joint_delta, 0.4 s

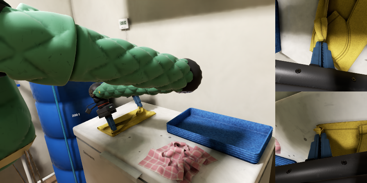R joints 72 11 -104 104 -109 103 -82, 557 85 37, 0 -44 -90, 0 90 -44, 3. L joints 77 42 -101 95 -81 50 -135, 792 117 72, 0 -47 -88, 0 88 -47, 2. Torso joints 825. Base. Camera 54 -635 504, 66 68 -31, 69 -72 -10

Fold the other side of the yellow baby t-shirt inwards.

R530460453467542508514498 L453525531482557466412499 B500500500
